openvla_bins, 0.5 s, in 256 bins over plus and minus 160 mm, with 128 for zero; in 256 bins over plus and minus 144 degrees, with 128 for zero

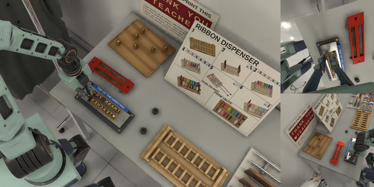R -216 0 1147, 10 47 88, 63 -72 31, 14. Camera 1129, 3 -39 -92

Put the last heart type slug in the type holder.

130 133 134 128 128 128 15
